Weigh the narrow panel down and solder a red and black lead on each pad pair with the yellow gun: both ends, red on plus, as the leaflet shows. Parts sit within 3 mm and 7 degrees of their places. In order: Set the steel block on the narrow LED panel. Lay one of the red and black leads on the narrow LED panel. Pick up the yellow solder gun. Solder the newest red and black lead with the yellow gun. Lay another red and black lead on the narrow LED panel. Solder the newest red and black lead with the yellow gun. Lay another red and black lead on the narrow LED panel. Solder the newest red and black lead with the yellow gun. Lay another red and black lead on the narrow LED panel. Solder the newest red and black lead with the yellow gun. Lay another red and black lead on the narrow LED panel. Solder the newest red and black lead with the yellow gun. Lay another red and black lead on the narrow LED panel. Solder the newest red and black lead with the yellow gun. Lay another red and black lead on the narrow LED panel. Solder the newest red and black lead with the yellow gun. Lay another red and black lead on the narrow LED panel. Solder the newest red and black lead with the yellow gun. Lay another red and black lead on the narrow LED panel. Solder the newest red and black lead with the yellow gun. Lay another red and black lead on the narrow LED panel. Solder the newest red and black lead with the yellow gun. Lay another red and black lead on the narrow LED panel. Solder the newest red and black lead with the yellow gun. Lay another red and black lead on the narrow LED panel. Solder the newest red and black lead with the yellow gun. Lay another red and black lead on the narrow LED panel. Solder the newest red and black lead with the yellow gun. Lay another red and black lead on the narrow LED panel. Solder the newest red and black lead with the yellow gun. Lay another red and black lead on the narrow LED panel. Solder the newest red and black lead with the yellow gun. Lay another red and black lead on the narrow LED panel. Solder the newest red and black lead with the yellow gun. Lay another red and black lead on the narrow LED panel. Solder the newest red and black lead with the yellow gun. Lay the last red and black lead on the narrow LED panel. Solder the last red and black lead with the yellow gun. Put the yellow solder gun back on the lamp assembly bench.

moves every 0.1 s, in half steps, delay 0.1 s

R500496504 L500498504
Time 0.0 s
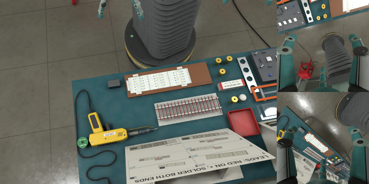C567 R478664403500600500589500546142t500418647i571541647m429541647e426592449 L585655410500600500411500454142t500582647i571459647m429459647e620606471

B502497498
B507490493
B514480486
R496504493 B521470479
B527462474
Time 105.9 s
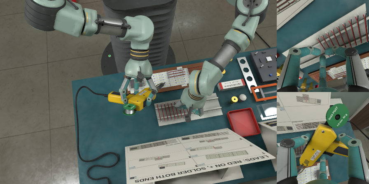C567 R492693325494572431410527535063t500458646i533519646m466520646e433618362 L544729330500600500402500481013t500515633i512492633m488492633e582647386

L501496502
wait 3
L502506503
L502514503
L502520503500502500500
L499516503
L499512503
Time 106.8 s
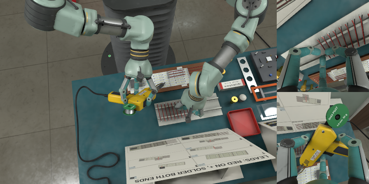C567 R492693325494572431410527535063t500458646i533519646m466520646e433618361 L544732330500600500402500482013t500515633i512492633m488492633e581649386

L499508503
L502504503
L505502504
L507502505
L506502503t500496500i496503500m504503500
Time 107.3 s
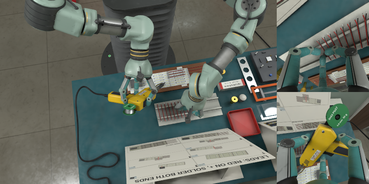C567 R492693325494572431410527535063t500458646i533519646m466520646e433618361 L545733331500600500402500482013t500514632i512492633m488492633e582650386

hold
L502500503t500496500i496503500m504503500
Lt500496500i496503500m505503500
Lt500501500i496503500m505503500
Lt500501500i495503500
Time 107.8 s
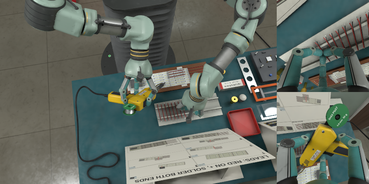C567 R492693325494572431410527535063t500458646i533519646m466520646e433618361 L545734331500600500402500482002t500510633i507495633m493495634e582650386

Lt500498498i498502497m502502497
Lt500495497i496502495m504502495
hold
L499492503500502500500
Rt501529491m516490495 L500486504500508500500t500497499i496502498
L497472511500524500500
L494462522500542500500
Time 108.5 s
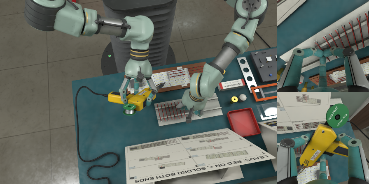C567 R492693325494572431410527535063t500458646i533518646m466520646e433618361 L545733331500600500401500485000t500509632i506496632m494496632e583648386

L486464544500568500500
L482470563500588500500
L476482577500600500500
L477488582500604500500
L476494584500606500500
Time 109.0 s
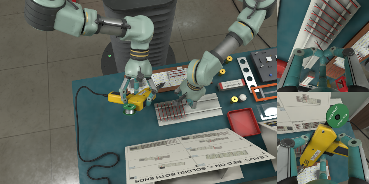C567 R492693325494572431410527535063t500458646i533518646m466520646e433618362 L542727343500600500410500544000t500509632i506496632m494496632e589641390

L478498583500606500500
L477504582502600499500
L477508579502588499500
L479516566502566499500
L486522549501544502500
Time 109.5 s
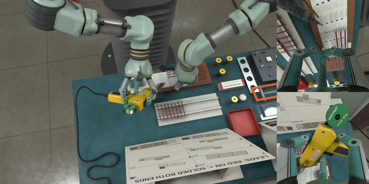C567 R492693325494572431410527535063t500458646i533518646m466520646e433618361 L537728361500600500467500594000t500509632i506496632m494496632e592637392

L492524527501524502500
L497520511
L497516504
L499514503
L499510503
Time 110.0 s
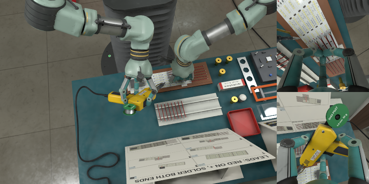C567 R492693325494572431410527535063t500458646i533518646m466520646e433618361 L536733365500600500482500598000t500509632i506496632m494496632e591640391

L501506502
Lt500499499i499501498m502501498
L499500503t500503500i503498500m497498500
Lt500505501i506497501m494497501
Lt500506501i506497501m494497501
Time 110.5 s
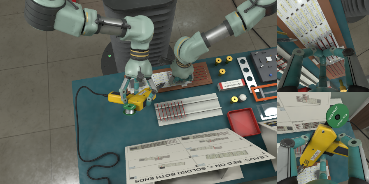C567 R492693325494572431410527535063t500458646i533518646m466520646e433618361 L536735365500600500481500598003t500510631i507495631m492495632e591641391

L499498503t500505502
Lt500505502
Lm498499500
Lt500504502m499499500
R503496505 L499494503
R508498510 L499490503t500503503
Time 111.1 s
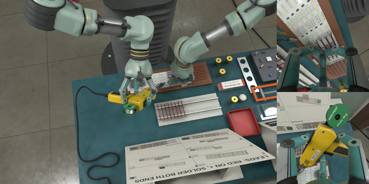C567 R492693325494572431410527535063t500458646i533518646m466520646e433618361 L536734365500600500481500598014t500515632i512493632m487493633e591641391

R514500517 L503488501496500509500
R519504522 L505486502494500522500t500499500
R520508523 L510484501492500534500t500497499
R519512522 L511484503491500542500
R513512516 L511486503493500541500
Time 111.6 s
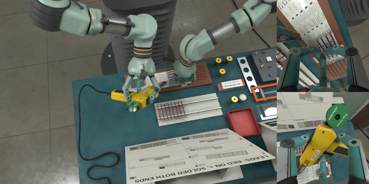C567 R495695328494572431410527535063t500458646i533518646m466520646e438619361 L536732365485599497481500598014t500515633i513493632m487492633e602644399

R505510509 L508486502494500535500
R500506504 L503490501495500521500
hold
L497496502499500503500
hold
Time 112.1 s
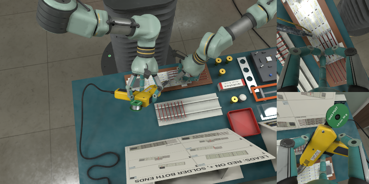C567 R497697330494572431410526535063t500458646i533518646m466520646e440620361 L537730365467594493481500598013t500514633i513493632m487492633e610648406

hold
R499498503
R499500503
R498502501 L502494503500498500500
R498504501 L505492504502494499500
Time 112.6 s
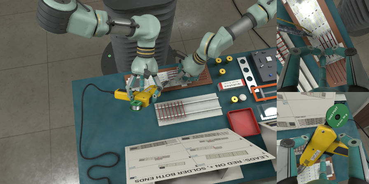C567 R497698330494572431410527535063t500458646i533518646m466520646e440621361 L537730365466594494481500598013t500514633i513493632m487492633e610648407

R497504502 L512484500503482496500
R497504502 L518478495506468494500
R497494502 L520476478511448491500
R497486504 L516480459515430490500
R498484508 L508484441517418489500
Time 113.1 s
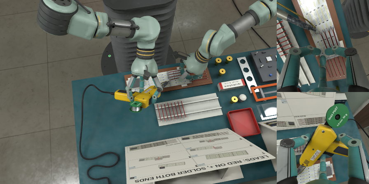C567 R497699330494572431410527535063t500458646i533518646m466520646e440621361 L541727362472595491458496591013t500514633i513493632m487492633e610645406

R496492514 L503488432518412488500
R497500511 L500492429518410488500
R498504508 L498496430517408486500
R497504504 L498498430517408486500
R497502502 L495498429517410486500
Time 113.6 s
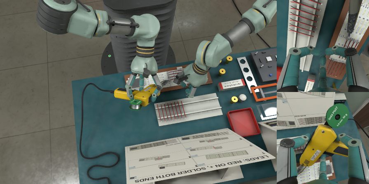C567 R496699331494572431410527535063t500458646i533518646m466520646e440621361 L543725346488599491409493542013t500514633i513493632m487492633e597644395

R497494502 L494500432517418489500
R499484503 L493502438513430491500
R497472499 L493506449510448492500
R495466491 L490510462506466494500
R489470476 L491512480503482496500
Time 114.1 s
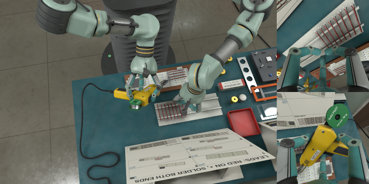C567 R496697330494572431410527535063t500458646i533518646m466520646e439619361 L542726332499600499401499486013t500514633i513493632m487492633e582646386

R482478464 L493510492
R480486461 L496504500
R483490466 L498500501
R489494481
R496496493
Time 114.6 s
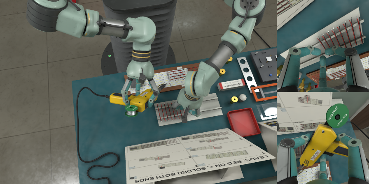C567 R493693323494572431410527535063t500458646i533518646m466520646e433619361 L540729330500600500402500481013t500514633i513493632m487492633e579647385

hold
hold
hold
L499506503
L499516503500502500500
L499520503
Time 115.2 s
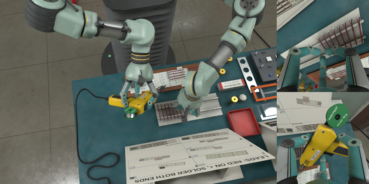C567 R492693322494572431410527535063t500458646i533518646m466520646e433619361 L540729330500600500402500481013t500514633i513493632m487492633e579648385

L499518503
L499512503
L500508504
L502504503
L505502504
